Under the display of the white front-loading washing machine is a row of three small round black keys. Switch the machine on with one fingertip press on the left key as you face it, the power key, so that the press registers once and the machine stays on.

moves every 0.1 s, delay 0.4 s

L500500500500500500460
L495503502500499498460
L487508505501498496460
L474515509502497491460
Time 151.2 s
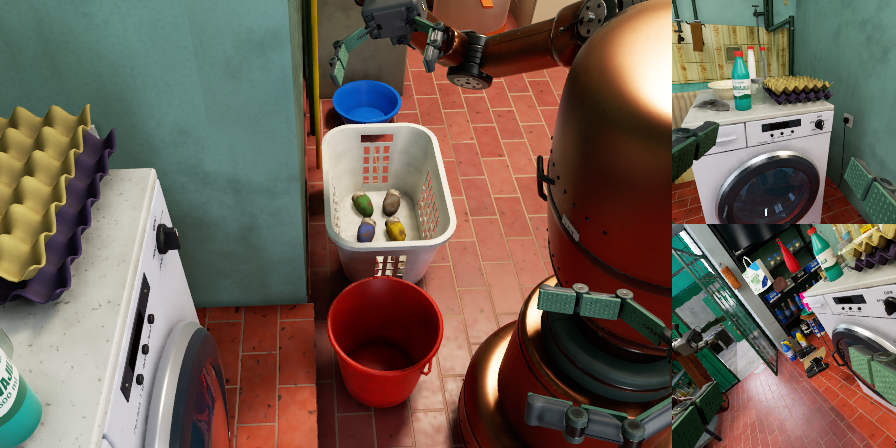C548 R515640451480514403409533523138e574697547 L543625324406515530533526591138e619700290

L462522512503495487460
L453528515503493485460
L449531516503492484460
L447532517503492484460e473467482
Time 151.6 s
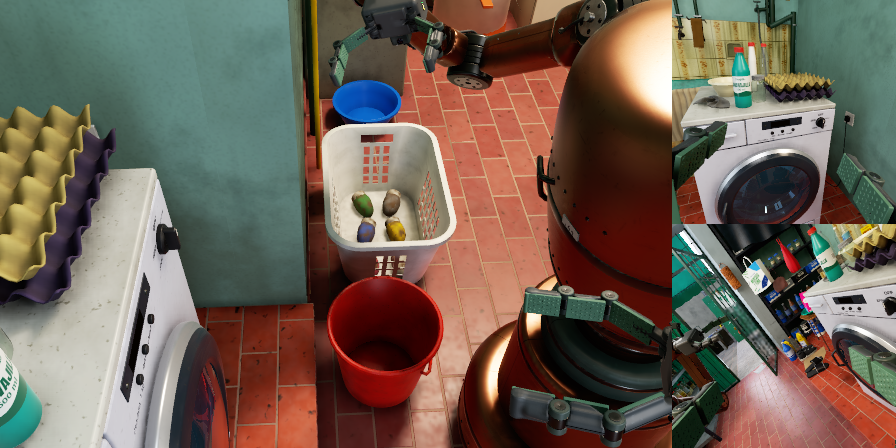C548 R515640451480514403409533523138e574697547 L541627325406518529532524591121e619699290

L446532516502492485460e466467485
L446532516502492486460
L446532516502492487460
L446531515502492489460
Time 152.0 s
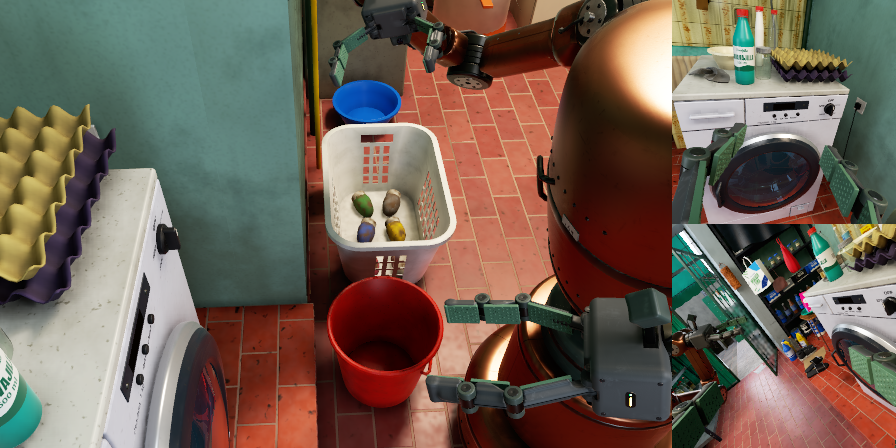C548 R515640451480514403409533523138e574697547 L525636330408533523529516594085e615691284

L445531515502492491460
L445531515502492493460e456494512
L445531515502492494465e456501517
L445530514503493496500e458507522
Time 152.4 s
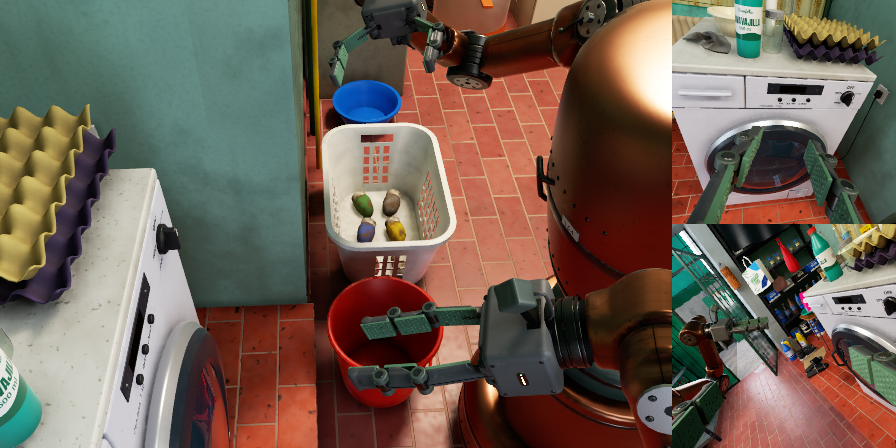C548 R515640451480514403409533523138e574697547 L507647335413547516522509597049e604681280

L445530513502493497500e461509524
L444530513502493498500
L444530512502492500500
L446528511502493501500
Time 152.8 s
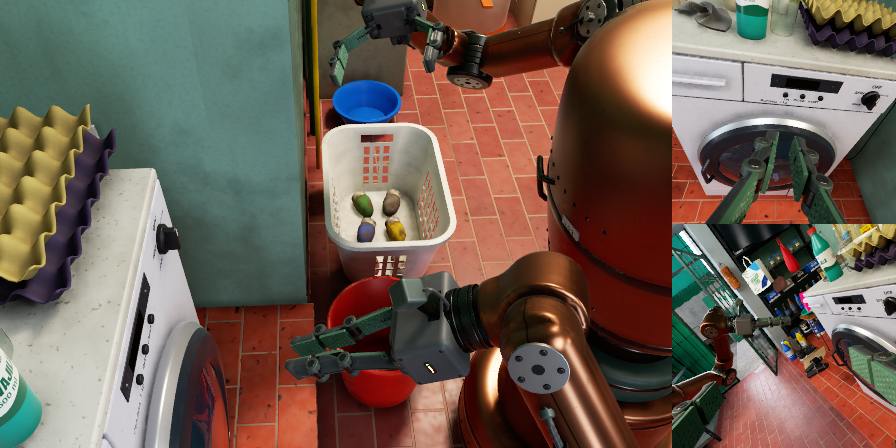C548 R515640451480514403409533524138e574697547 L489657340416554509514505599013e589677282

L449527509503493502500
L457521506502495502500
L468516503502496501500
L481509501501497501500
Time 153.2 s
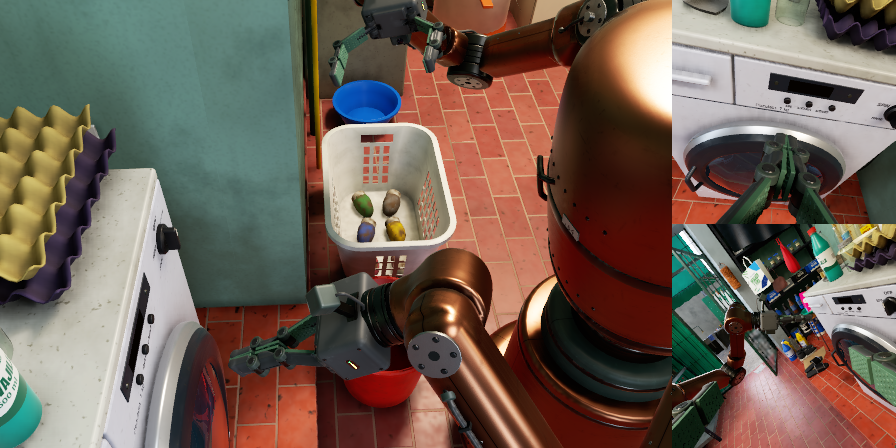C548 R515640451480514403409533524138e574697547 L470667344417556503505503600000e577680290

R501499500 L491504500
hold
L499500500
hold
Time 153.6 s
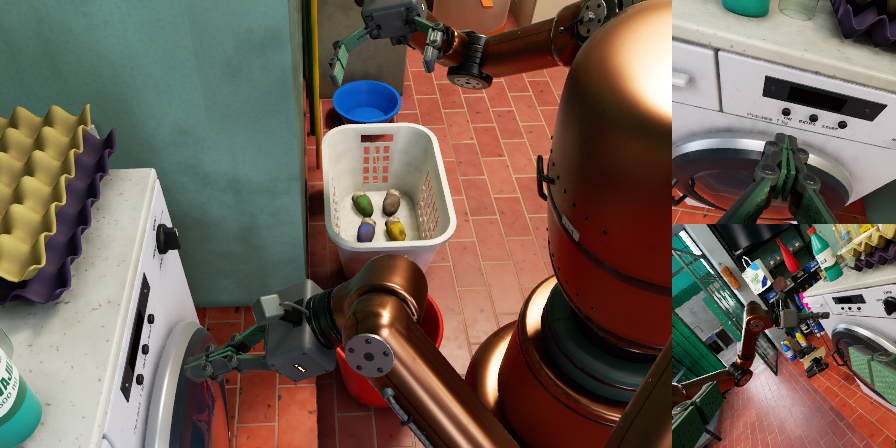C548 R515640451480514403409533523138e574697547 L456674346417555499499500600000e569684298

hold
L496503500
L491507500
L484512499
L480513499
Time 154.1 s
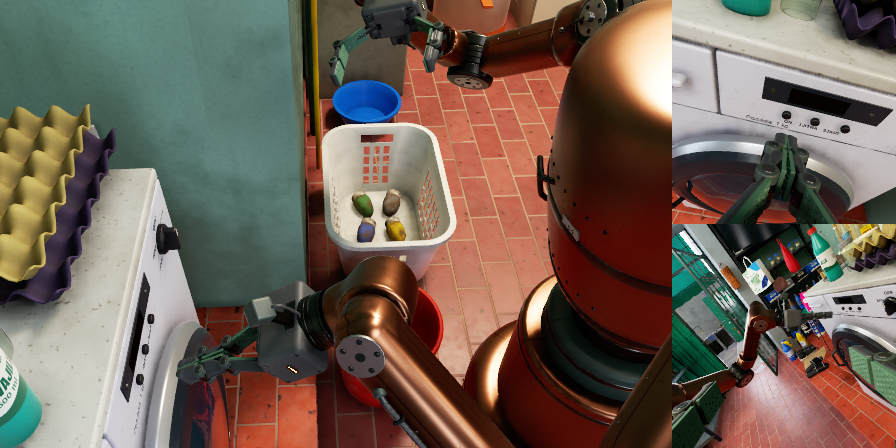C548 R515640451480514403409533523138e574697546 L455675346416555499498500600000e568684299

L478512499
L478508500
L481505499
L485501499
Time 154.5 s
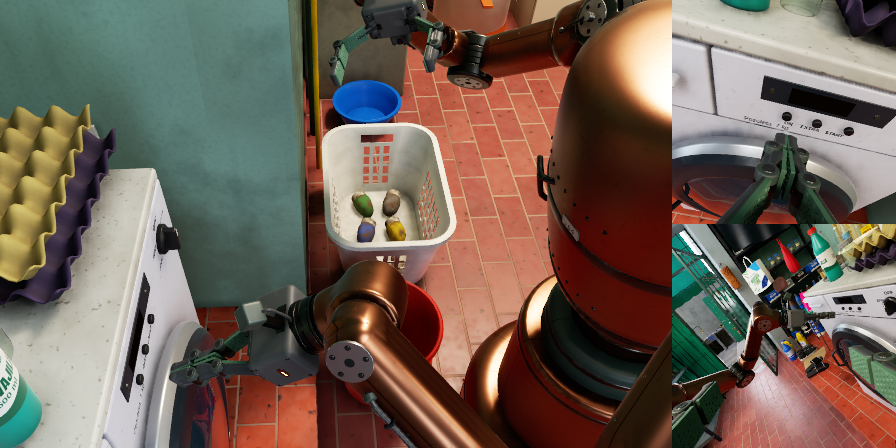C548 R515640451480514403409533523138e574697546 L451678346416555498498500600000e567685300

L489500499
L492499500
L494499500
L497499500
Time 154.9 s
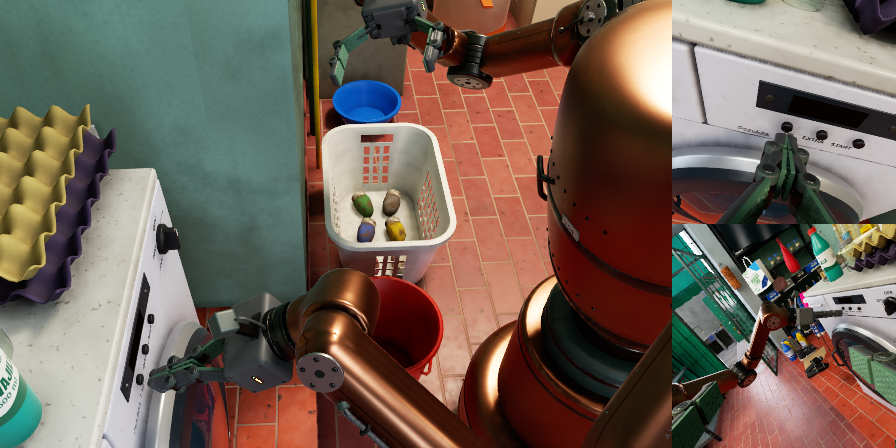C548 R515640451480514403409533523138e574697547 L444681345416555499498500600000e564685303

L502499500
L508499500
L518497501
L526495502
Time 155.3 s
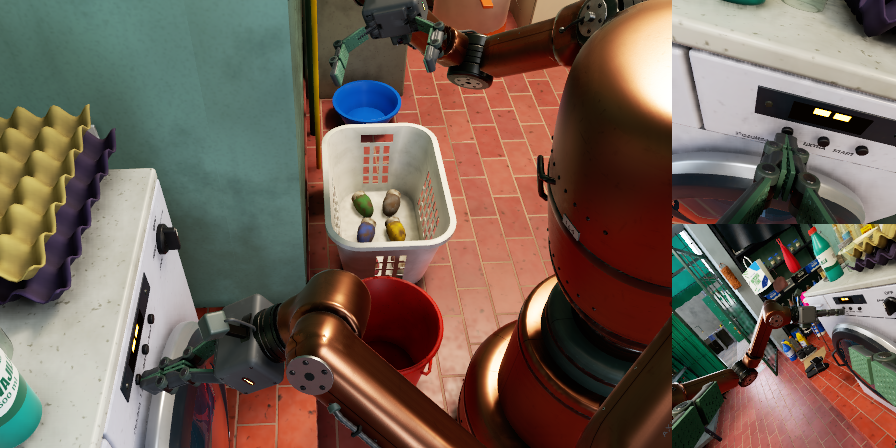C548 R516640451480514403409533523138e574697546 L442681345416555498498500600000e563684304

L528493501e513504491
L526492501
L517493501
hold
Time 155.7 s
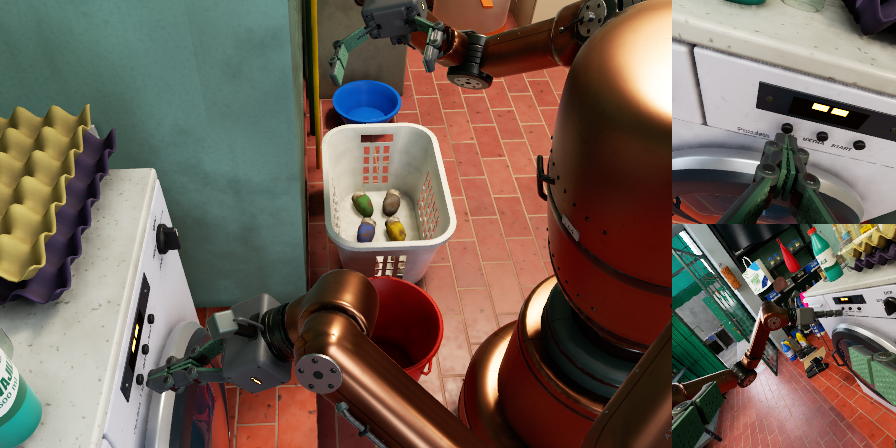C548 R515640451480514403409533523138e574697547 L445680345416554499498500600000e564685303

hold
hold
hold
L509496500500500500540
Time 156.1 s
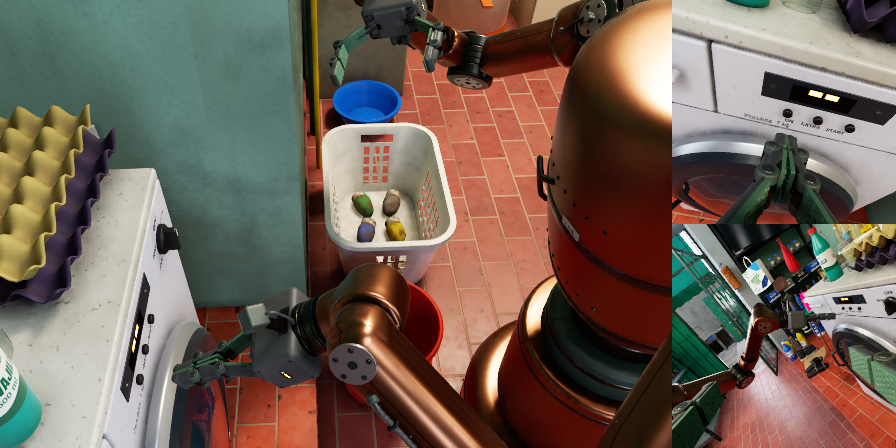C548 R515640451480514403409533523138e574697546 L453678346416554499498500600000e568686300

L517491500500500500540
L527486501500500500540
L533482501500500500540
L536480502500501500540
L537479502500500500540
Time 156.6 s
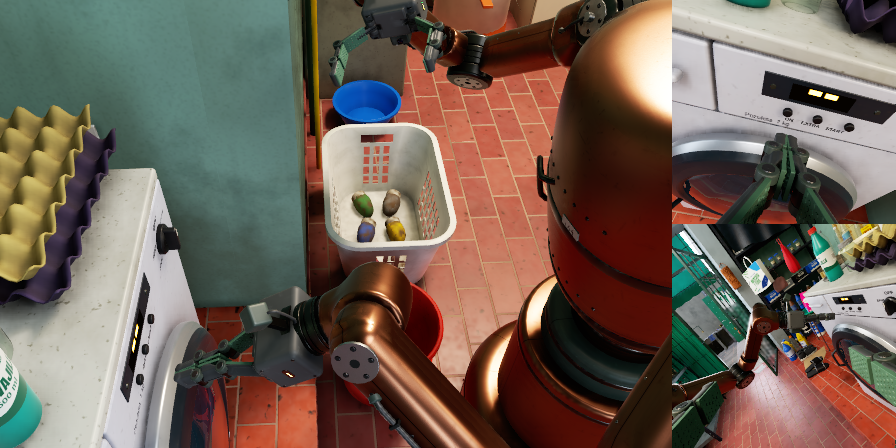C548 R515640451480514403409533523138e574697547 L454678346416554499498500600000e569686300

L536477502500500500540
L535477502500500500540
L533477501500500499540
L531478501500500499540
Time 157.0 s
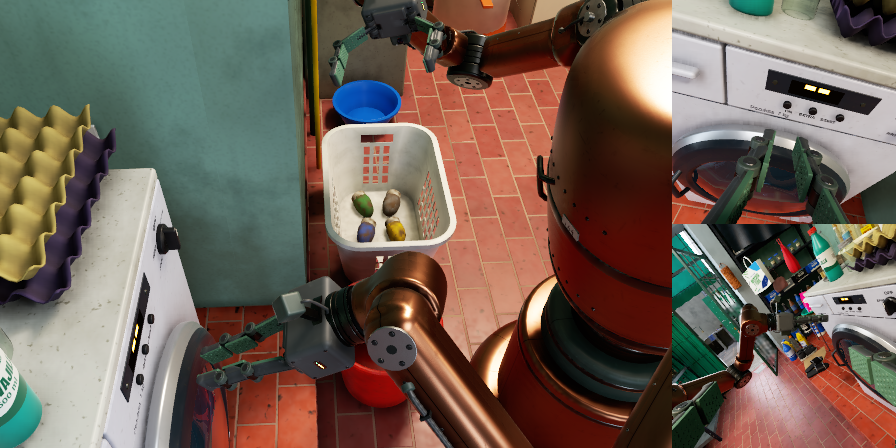C548 R515640451480514403409533523138e574697547 L464672346416554499498500600029e572684296

L526480501500500499540
L521483501500500500540e499493497
L516487501500500500540
L511491501500500500540
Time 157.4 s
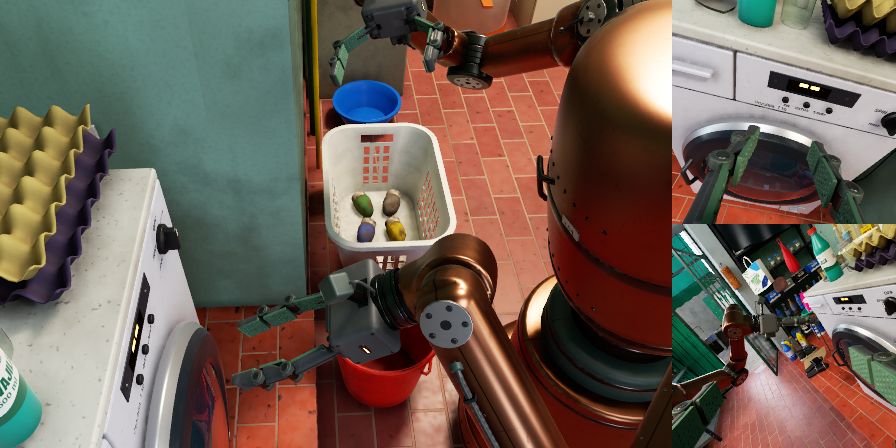C548 R515640451480514403409533523138e574697546 L476665347416554499499500600065e575681292

L506495501500500500537
hold
hold
hold
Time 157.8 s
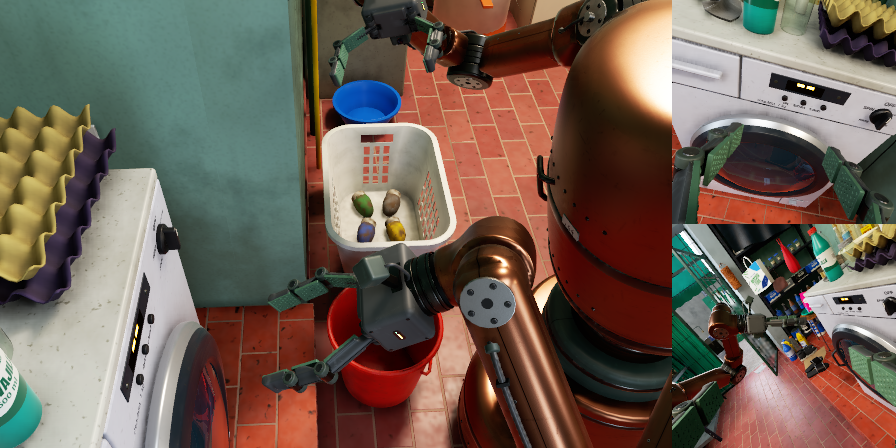C548 R515640451480514403409533523138e574697546 L483659347416554499499500600101e575678290

hold
hold
hold
hold
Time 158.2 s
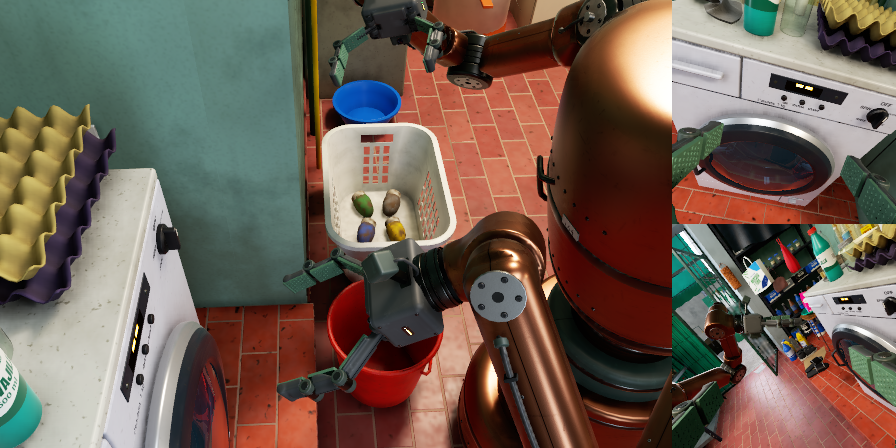C548 R515640451480514403409533523138e574697547 L485658347416554499499500600136e575678290

hold
hold
hold
hold
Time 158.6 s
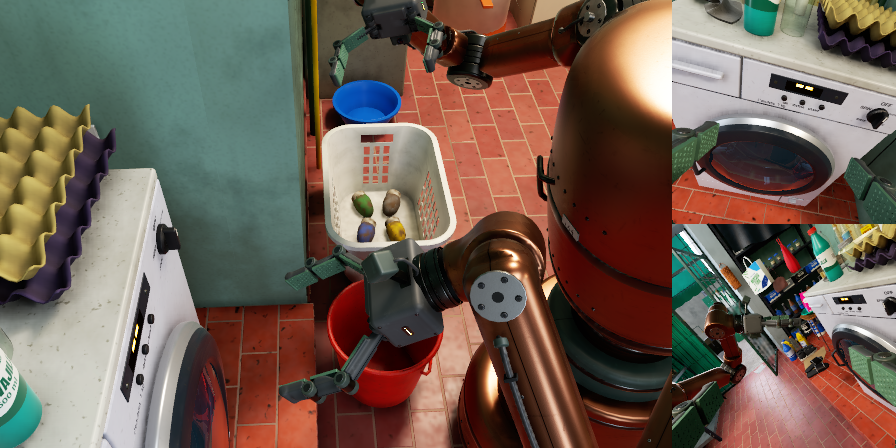C548 R515640451480514403409533523138e574697547 L485658347416554499499500600138e575678290

hold
hold
hold
hold
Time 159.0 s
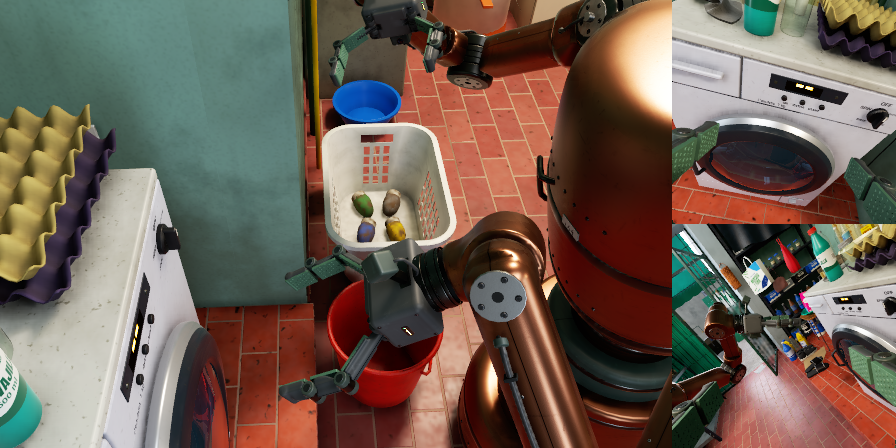C548 R515640451480514403409533523138e574697547 L485658347416554499499500600138e575678290

done
